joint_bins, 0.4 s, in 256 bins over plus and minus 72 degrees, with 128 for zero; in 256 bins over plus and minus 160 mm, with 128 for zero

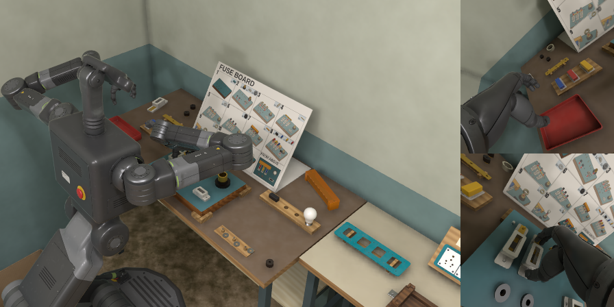R joints 96 15 -97 127 51 -98 110, 374 15 69, 0 0 -100, 100 1 0, 68, tips 15 5 124, 24 88 125, 6 88 125, -10 40 62, -21 39 56. L joints 123 102 -99 130 80 -75 30, 364 408 172, 0 0 -100, -100 0 0, 71, tips 15 -4 124, 24 -90 126, 6 -90 125, -10 -40 66, -22 -39 59. Torso joints 226. Base. Camera -507 -1193 1272, 53 58 -62, 74 -67 1

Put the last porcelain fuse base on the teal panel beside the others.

139 131 141 130 145 124 123 180 128 129 128 128 128 128 128 128 128 128 128 129 128 128 130 122 113 120 109 120 140 133 193 128 128 128 128 128 128 128 128 128 128 128 128 128 128 128 128 128 128 128
